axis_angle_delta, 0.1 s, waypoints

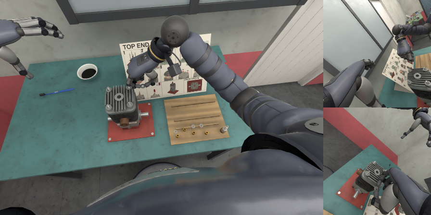R 430 -38 278, 0 1 -100, 11 99 0, 5, tips 18 32 107, 18 59 108, 7 45 62, -10 43 56, -22 41 51. L 500 201 423, 21 -36 -91, -45 79 -42, 96, tips 15 23 117, 21 -116 117, 4 -117 119, -12 -118 115, -28 -114 94. Base. Head -16 63. Camera 111 -17 732, 43 -12 -89, -27 -96 0

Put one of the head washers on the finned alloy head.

right position: 3.1 7.5 0.0; rotation: 0.54 -0.34 0.77 0.8; gripper: 0.0; thumb: 0.0 0.3 -0.2; index: 0.1 -0.6 -0.3; middle: 0.0 -0.1 0.1; ring: 0.0 0.0 0.0; little: 0.1 -0.1 0.1
left position: 0.0 0.0 0.0; rotation: -0.04 -0.08 -1.00 0.5; thumb: 0.1 0.0 0.0; middle: 0.0 -0.1 0.0; little: -0.1 0.0 0.0
base: 0.0 0.0 -0.1
head: -1.0 0.0
